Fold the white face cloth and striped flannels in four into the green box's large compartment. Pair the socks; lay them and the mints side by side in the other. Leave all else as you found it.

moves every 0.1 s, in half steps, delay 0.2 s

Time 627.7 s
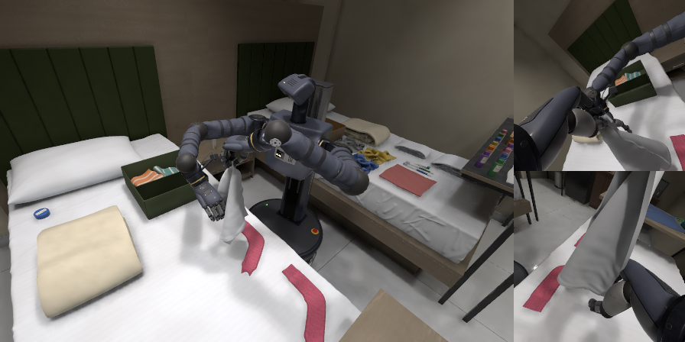C534 R473660424520597516565500424037t515521624i521573626m504573626r488574622l472576609e437620511 L485604423476596514583528452000t517461625i522447626m504451625r487453621l472451609e583604407

hold
hold
hold
hold
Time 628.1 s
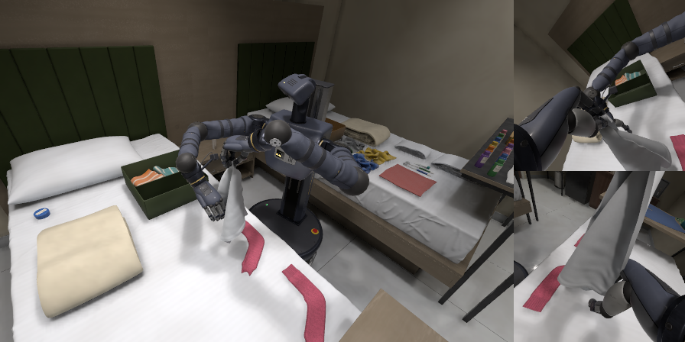C534 R473660424520597516565500424037t515521624i521573626m504573626r488574622l472576609e437620511 L485604423476596514583528452000t517461625i522447626m504451625r487453621l472451609e583604407

hold
hold
hold
hold
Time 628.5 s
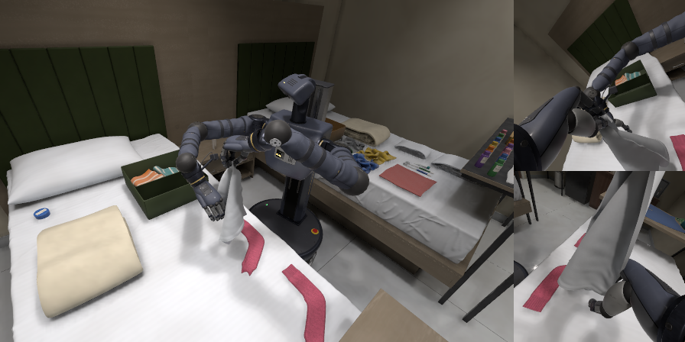C534 R473660424520597516565500424037t515521624i521573626m504573626r488574622l472576609e437620511 L485604423476596514583528452000t517461625i522447626m504451625r487453621l472451609e583604407

hold
hold
hold
hold
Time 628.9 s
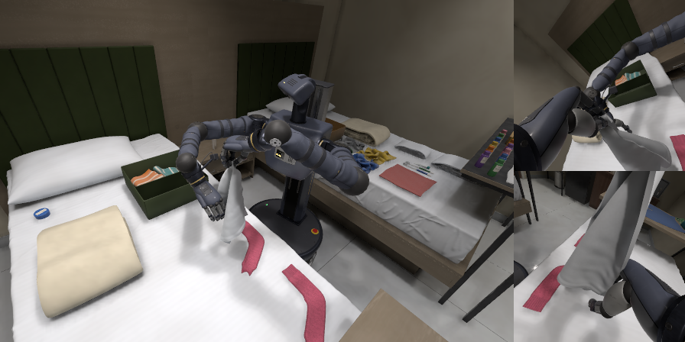C534 R473660424520597516565500424037t515521624i521573626m504573626r488574622l472576609e437620511 L485604423476596514583528452000t517461625i522447626m504451625r487453621l472451609e583604407

hold
hold
hold
hold
hold
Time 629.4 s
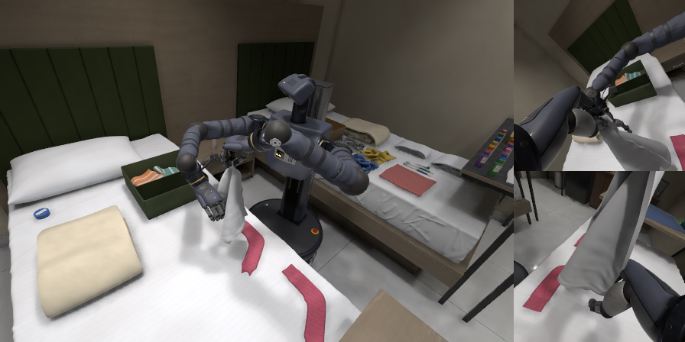C534 R473660424520597516564500424037t515521624i521573626m504573626r488574622l472576609e437620511 L485604423476596514583528452000t517461625i522447626m504451625r487453621l472451609e583604407

hold
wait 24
Rt500505500i500494500m500494500r500495500l500495500
hold
Rt500505500i500494500m500494500r500495500l500495500
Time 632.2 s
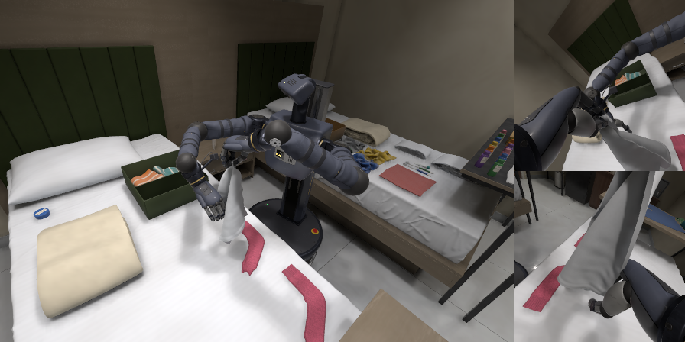C534 R473660424520597516565500424037t515521624i521573626m504573626r488574622l472576609e437620511 L485604423476596514583528452000t517461625i522447626m504451625r487453621l472451609e583604407

Rt500504500i500494500m500494500r500495500l500495500
Rt500504500i500494500m500494500r500495500l500495500
Rt500504500i500494500m500494500r500495500l500495500
Rt500504500i500494500m500494500r500495500l500495500
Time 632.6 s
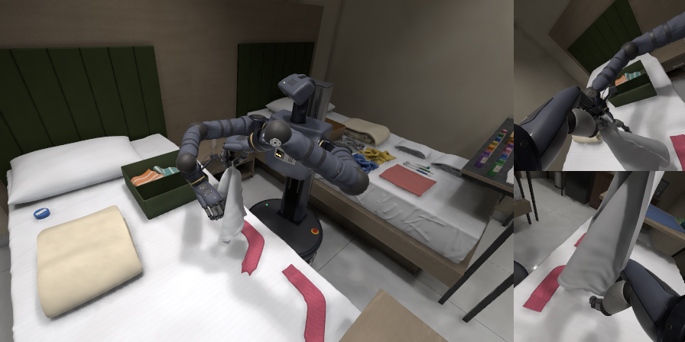C534 R473660424520597516565500424025t515526624i521566626m504566626r488568622l472570609e437620511 L485604423476596514583528452000t517461625i522447626m504451625r487453621l472451609e583604407

Rt500504500i500494500m500494500r500495500l500494500
Rt500504500i500494500m500494500r500495500l500494500
Rt500505500i500493500m500494500r500495500l501494500
Rt500505500i500493499m500494499r500495500l501494500
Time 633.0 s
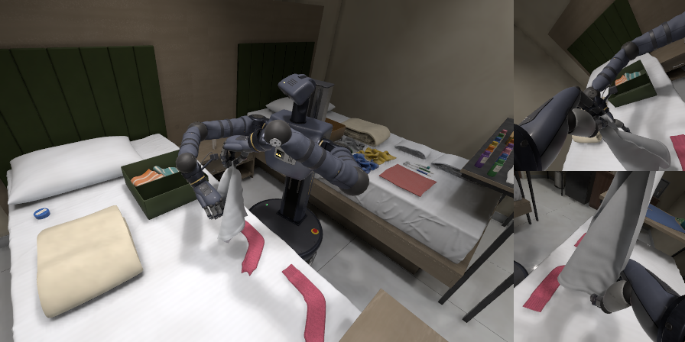C534 R473660424520597516564500424011t515532624i521557626m504557626r488560622l472562609e437620511 L485604423476596514583528452000t517461625i522447626m504451625r487453621l472451609e583604407

Rt500505500i500492498m500494499r500495500l500494500
Rt500505500m500494500r500495500l500495500
Rt500507500r500495500l500494500
Rt501509498m500498499r500493500l500495500
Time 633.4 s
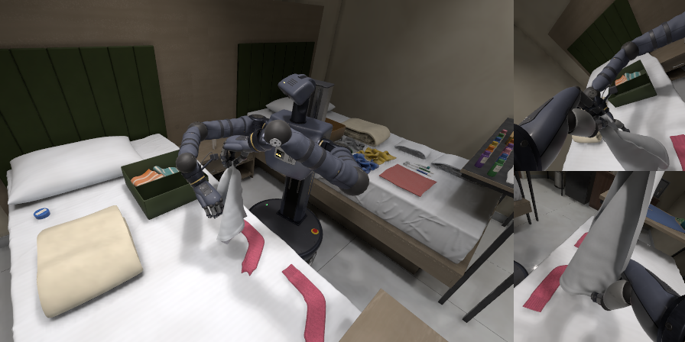C534 R473660424520597516564500424001t515535625i521551626m504550626r488554622l472555609e437620511 L485604423476596514583528452000t517461625i522447626m504451625r487453621l472451609e583604407

Rt503526490i498486495m501492496
Rt505540479i497478489m502487492
Rt506544475i496474487m502486492
hold
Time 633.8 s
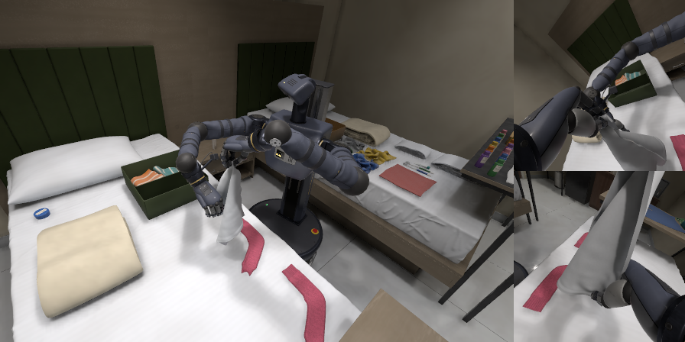C534 R473660424520597516564500424000t515537625i521551626m504550626r487547622l472549610e437620511 L485604424476596514583528452000t517461625i522447626m504451625r487453621l472451609e583604407

hold
Rt506543475m503487493
hold
Rt506544475
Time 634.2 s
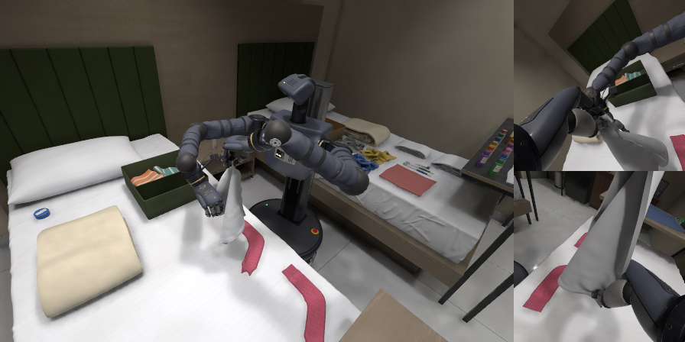C534 R473660424520597516565500424000t515538625i522550626m502548626r488547622l472549609e437620511 L485604423476596514583528452000t517461625i522447626m504451625r487453621l472451609e583604407

hold
hold
hold
hold
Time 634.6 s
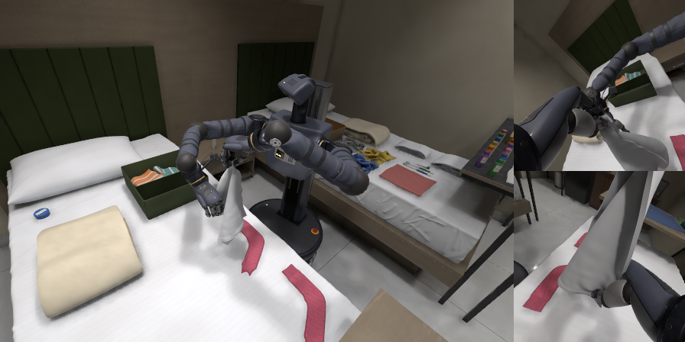C534 R473660424520597516565500424000t515539625i522551626m504549626r488547622l472549609e437620511 L485604423476596514583528452000t517461625i522447626m504451625r487453621l472451609e583604407

hold
hold
hold
hold
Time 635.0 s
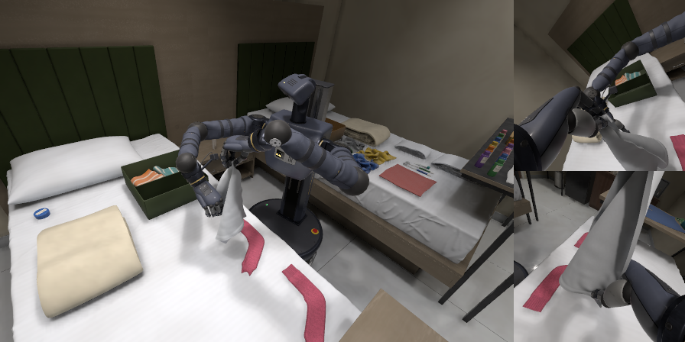C534 R473660424520597516565500424000t515539625i522551626m504549626r488547622l472549609e437620511 L485604423476596514583528452000t517461625i522447626m504451625r487453621l472451609e583604407

hold
hold
hold
hold
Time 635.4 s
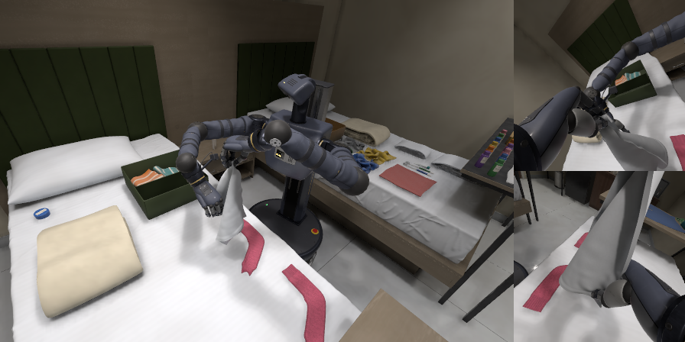C534 R473660424520597516565500424000t515539625i522551626m504549626r488547622l472549609e437620511 L485604423476596514583528452000t517461625i522447626m504451625r487453621l472451609e583604407

hold
hold
hold
hold
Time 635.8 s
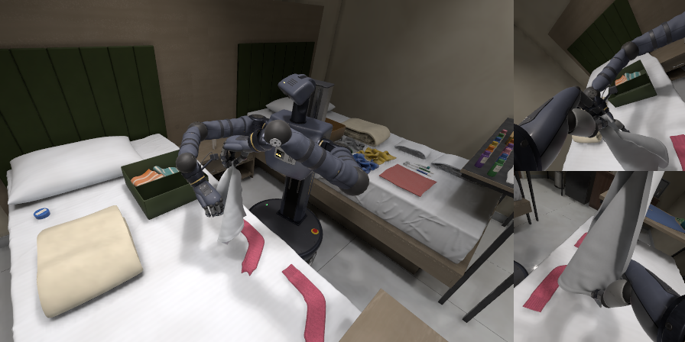C534 R473660424520597516565500424000t515539625i522551626m504549626r488547622l472549609e437620511 L485604423476596514583528452000t517461625i522447626m504451625r487453621l472451609e583604407

hold
hold
hold
hold
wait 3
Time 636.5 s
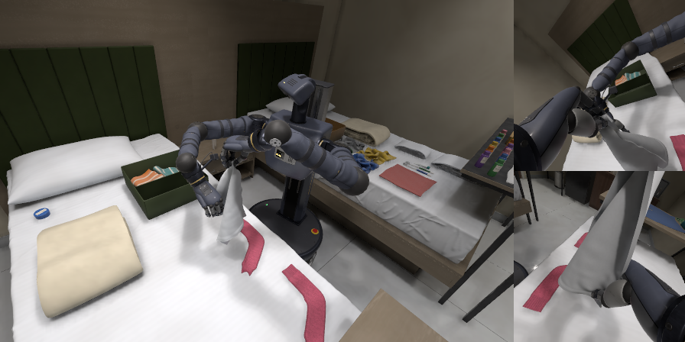C534 R473660424520597516565500424000t515539625i522551626m504549626r488547622l472549609e437620511 L485604423476596514583528452000t517461625i522447626m504451625r487453621l472451609e583604407

hold
hold
hold
hold
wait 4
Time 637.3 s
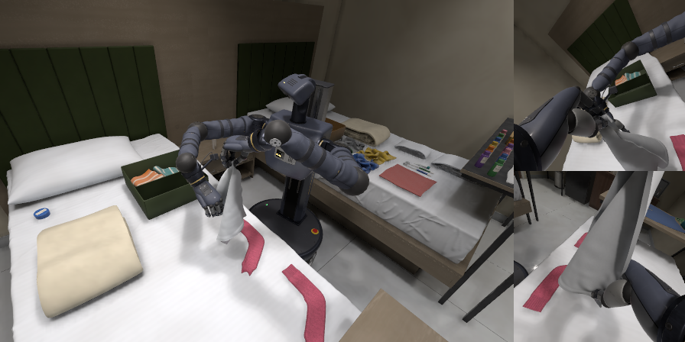C534 R473660424520597516565500424000t515539625i522551626m504549626r488547622l472549609e437620511 L485604423476596514583528452000t517461625i522447626m504451625r487453621l472451609e583604407

hold
hold
hold
hold
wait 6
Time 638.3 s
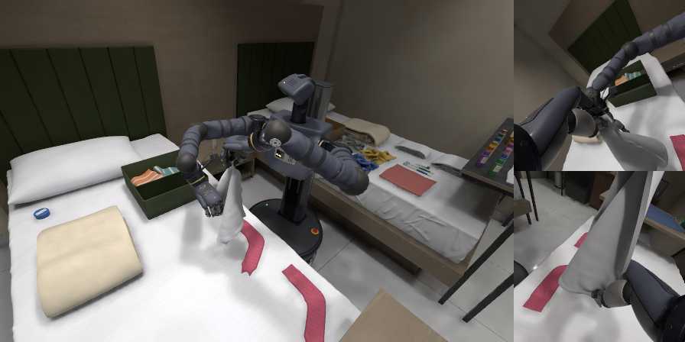C534 R473660424520597516565500424000t515539625i522551626m504549626r488547622l472549609e437620511 L485604423476596514583528452000t517462625i522447626m504451625r487453621l472451609e583604407

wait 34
R498500501502502499500 L500500500500498500500
R490496507500510497500 L500502500502494499500
R482494513499520496500 L500504497505490497500
R478494518497524495500 L499504496505490497500
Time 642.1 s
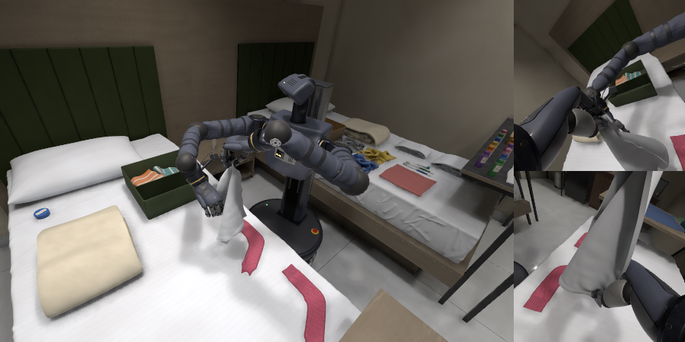C534 R473660424521596517563500423000t515539625i522551626m504549626r488547622l472549609e437620511 L485604423476596514584528453000t517462625i522447626m504451625r487453621l472451609e583605407

R477494519498526494500 L499504496505488497500
R475494517499526496500 L500506497507488495500
R477494516499526496500 L500506497507488495500
R477494516499524496500e486486542 L499506496505488497500
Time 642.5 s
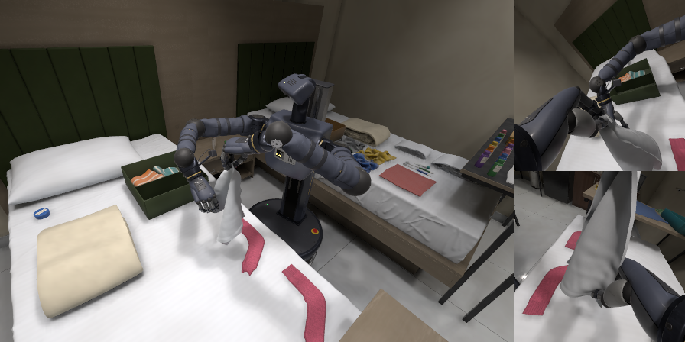C534 R468658427527596511548497412000t515539625i522551626m504549626r488547622l472549609e433620519 L485605423477596516588527462000t517462625i522447626m504451625r487453621l472451609e585605407

R477492519499524496500e486488542 L499504496505488497500e510492500
R478488521498524494500e485496545 L499506496508486497500
R477488523498524494500e486496546 L498508494508486497500
R476488525498522494500e489494547 L497514495508486497500
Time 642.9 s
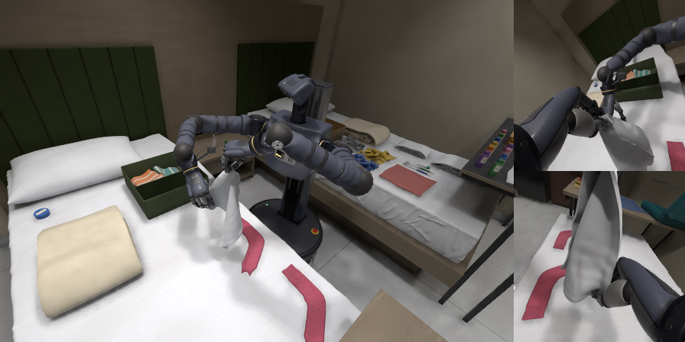C534 R463657431532595505531495405000t515539625i522551626m504549627r488547622l472549609e429618528 L485606422478596518592526471000t516462625i522447626m504451625r487453621l472451609e586604407

R476488525498522494500e490494549 L497512495509484499500
R478486525497522492500e492494547 L498510494509484499500
R478486525495522493500 L498510494508484497500
R478486525497522495500 L498512494508484497500
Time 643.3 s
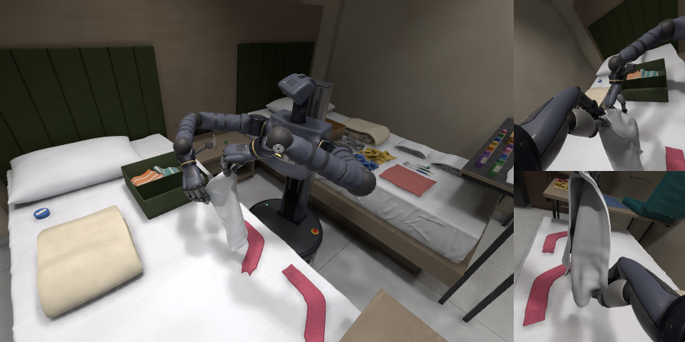C534 R458654436537593497513492401000t515539625i522551626m504549627r488547622l472549609e427617538 L484609421478595522595526484000t516462625i522447626m504451625r487453621l472451609e589604406

R478486525498522494500 L497512495509486499500
R477488526498522494500 L498512494510486497500
R476488525498522494500 L497510492509484496500
R478488525498522494500 L498510494508484497500
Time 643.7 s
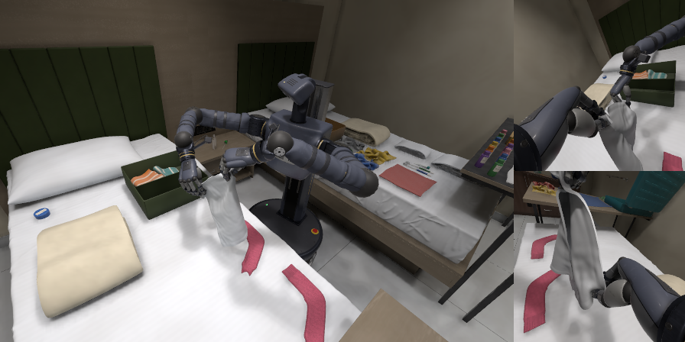C534 R454651441540591488496489401000t515539625i522551626m504549627r488547622l472549609e426616549 L484611420477594526597525496000t516461625i522447626m504451625r487453621l472451609e591605406

R478486525498522494500 L498512497509484499500
R485480523498520497500 L498516494509484499500
R490474524498518497500i495474486 L497520495507486500500
R493470525497518500500 L497522495507486500500
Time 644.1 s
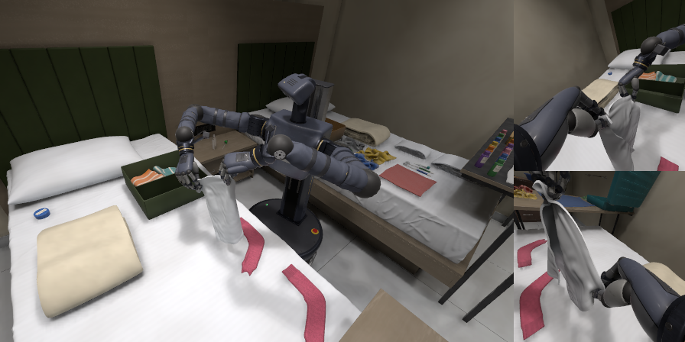C534 R449648446541589480479488403000t514540625i522551626m504550627r488547622l472549609e426615558 L483614418475592529597523510000t516461625i522447626m504450625r487453621l472451609e592605406

R492468523497518500500 L498522497507486500500
R492468523497518500500e506484530 L498522497507486500500e513498501
R492470523497518500500 L497522495507486500500
R495470523497518500500 L497522495507486500500
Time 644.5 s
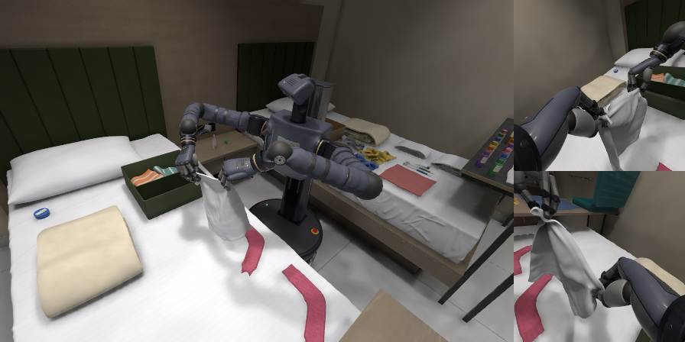C534 R447642450539588474468486406000t514540625i523551626m504550627r488547622l472549609e426614565 L482618418473591531596522520000t515461625i522447626m504450625r487453621l472451609e594607405

R495470523499518498500 L497524495507484500500
R492468523499518498500 L498524497507484500500
R492468523498518501500 L498522497507486500500
R492470523498518501500 L497522495509486499500
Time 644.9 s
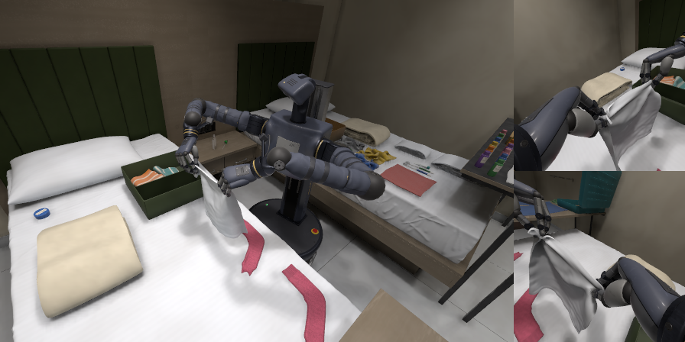C534 R445635456535587466453485413000t514540625i523551626m504550627r488547622l472549609e428612572 L481624417469589534592520533000t515461625i522447626m504450625r487453621l472451609e596607405

R493472522497516500500 L498520494507486500500t506458476
R495482513497510500500 L501514494504490499500
R496492508500504500500
hold
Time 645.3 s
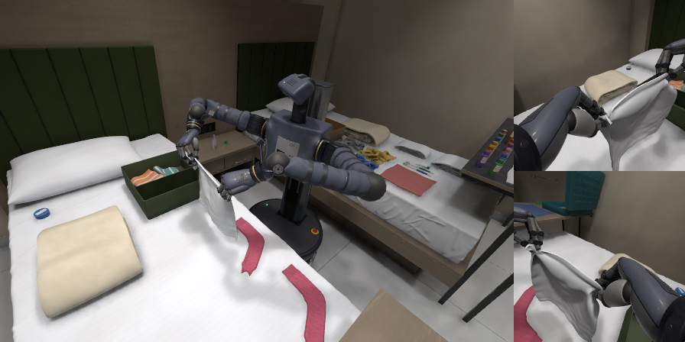C534 R444629460530587460443483420000t514540625i523552626m504550627r488547622l472549609e429611576 L480628417465587536589518543000t515461624i522447626m504449626r487453621l472451609e597608405

hold
hold
hold
hold
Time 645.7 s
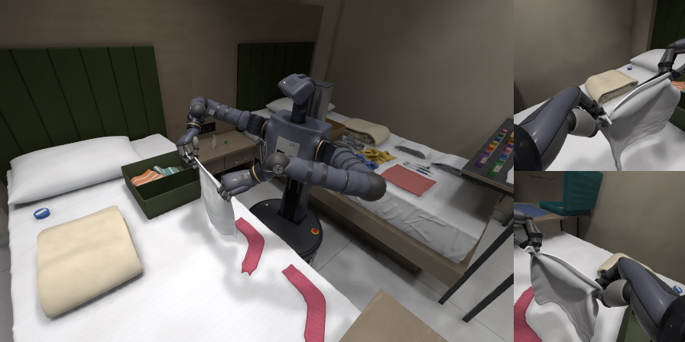C534 R444629460530587460442483420000t514540625i523552626m504550627r488547622l472549609e429611576 L480629417465587536588517544000t515461624i522447627m504449626r487453621l472451609e598608405

hold
hold
hold
hold
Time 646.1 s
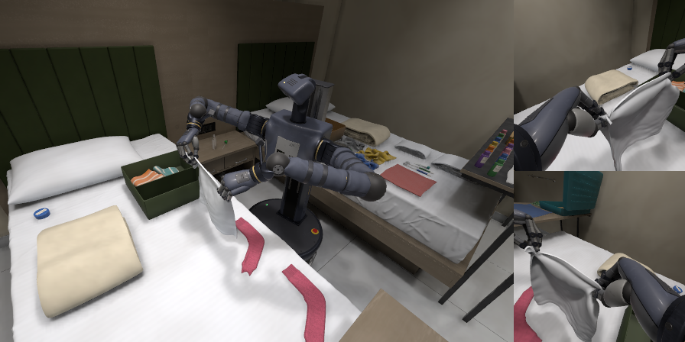C534 R444629460530587460442483420000t514540625i523552626m504550627r488547622l472549609e429611576 L480629417465587536588518544000t515461624i522447627m504449626r487453621l472451609e598608405

hold
hold
hold
hold
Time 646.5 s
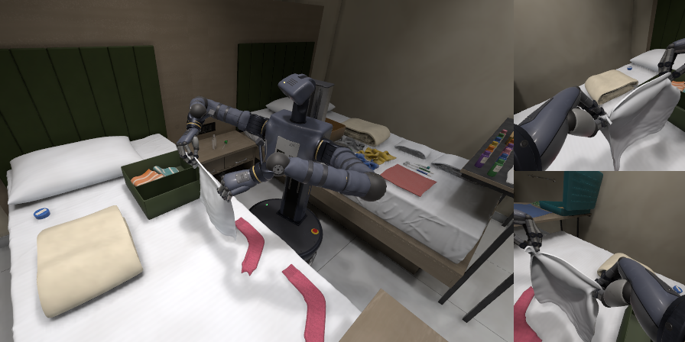C534 R444629460530587460442483420000t514540625i523552626m504550627r488547622l472549609e429611576 L480629417465587536588518544000t515461624i522447627m504449626r487453621l472451609e598608405

hold
hold
hold
hold
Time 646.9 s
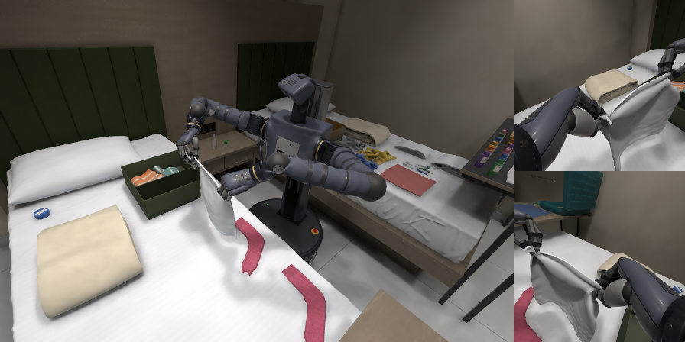C534 R444629460530587460442483420000t514540625i523552626m504550627r488547622l472549609e429611576 L480629417465587536588518544000t515461624i522447627m504449626r487453621l472451609e598608405

hold
hold
hold
hold
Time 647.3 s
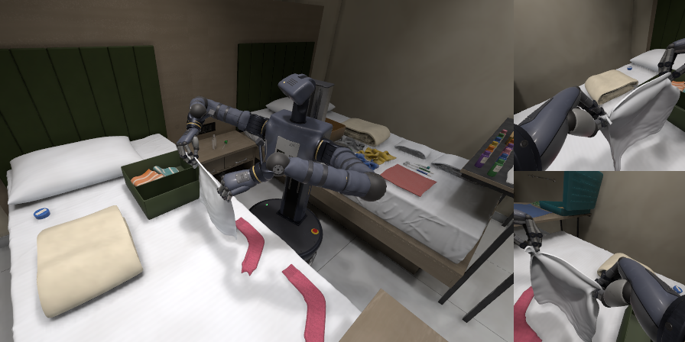C534 R444629460530587460442483420000t514540625i523552626m504550627r488547622l472549609e429611576 L480629417465587536588518544000t515461624i522447627m504449626r487453621l472451609e598608405

hold
hold
hold
hold
hold
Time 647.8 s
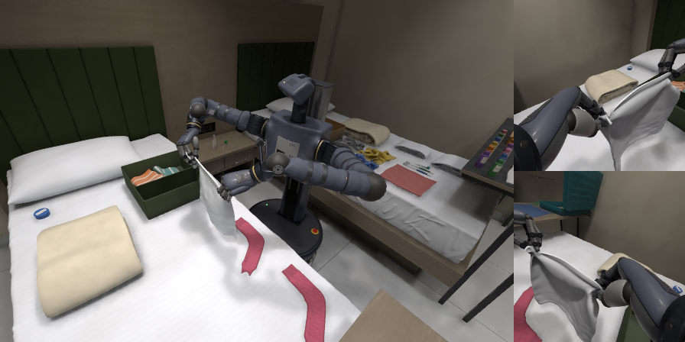C534 R444629460530587460442483420000t514540625i523552626m504550627r488547622l472549609e429611576 L480629417465587536588518544000t515461624i522447627m504449626r487453621l472451609e598608405

hold
R504504509500502500500 L511504502497498500500
R512508516501502502500 L517510510
R517510520502502503500 L521510512496496498500
R517510520502504503500 L521510512
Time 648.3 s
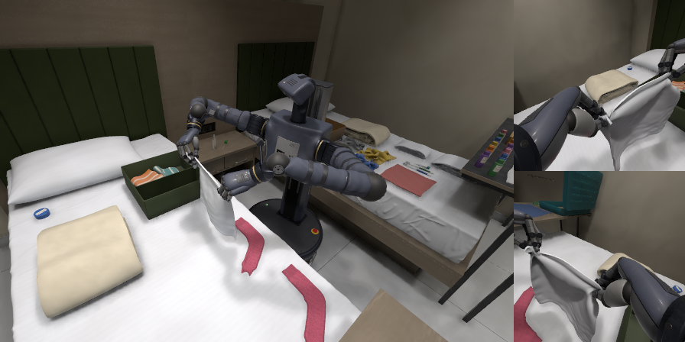C534 R444629461529587460442483420000t514540625i523552626m504550627r488547622l472549609e429611577 L480629417465587535588518544000t515461624i522447627m504449626r487453621l472451609e598608405

R514510520501504502500 L521510512496496498500e520490503
R513510518501504502500 L521512512495496496500e518486505
R509512513 L515512507
R502514506 L506514498
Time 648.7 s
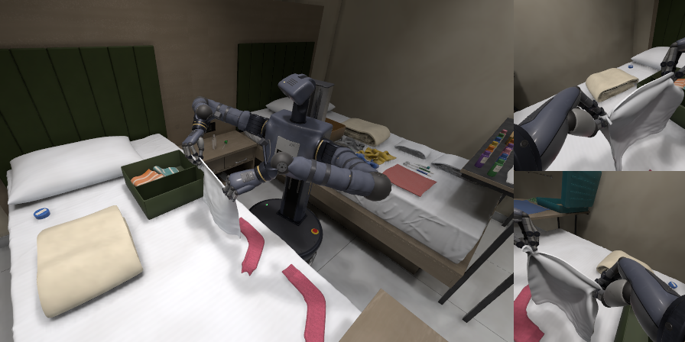C534 R448631464527588461440483422000t514540624i523552626m504550627r488547622l472549609e430612579 L484632421464587533587518546000t515461624i522447627m504449626r487453621l472451609e602607405

R497514502 L503518493
R497514502 L504518495
R498514504 L504514495
R497514502 L501514494
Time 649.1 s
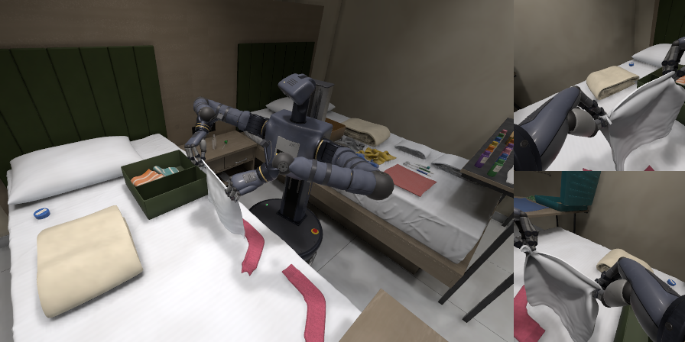C534 R449634466526588461439483422000t514540625i523552626m504550627r488547622l472549609e430613580 L486634422465588532587518546000t515461624i522447626m504449626r487453621l472451609e603607406

R489514495 L495514489
R482512488500500503500 L487512482497498500500
R480512485 L485510479
R479512488500500503500 L485512479498500501500
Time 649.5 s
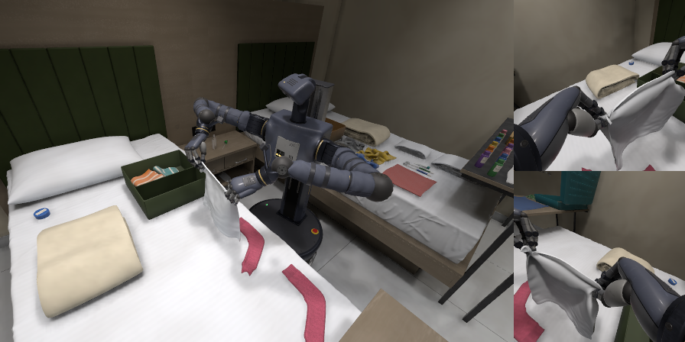C534 R449637466526588461439483422000t514540624i523552626m504550627r488547622l472549609e430614580 L485637422465588532587518546000t515461624i522447626m504449626r487453621l472451609e603608405

R479510488e499494496 L485512479497500502500
R478510486498500501500 L485510479496498501500
R478508486498500504500 L485510479496498501500
R478512486 L483512480
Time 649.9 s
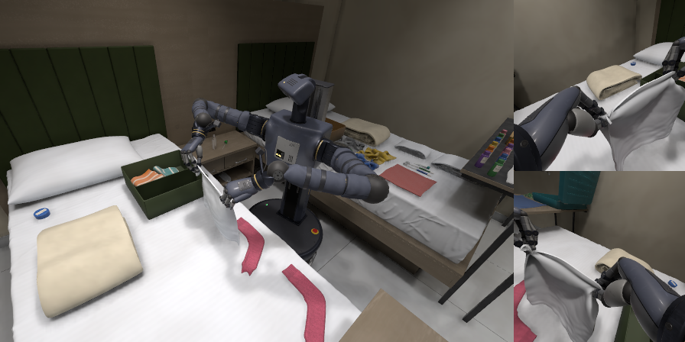C534 R445639462524589460440482422000t514540624i523552626m504550627r488547622l472549609e429613578 L482640419464588531587519546000t515461624i522447626m504449626r487453621l472451609e600610405

R476518483500500503500 L481518477496500501500
R472524481498500504500 L476524473496498501500
R471528479498500504500 L475528471496498501500
R471528479498500504500 L475530471494498502500e480510499
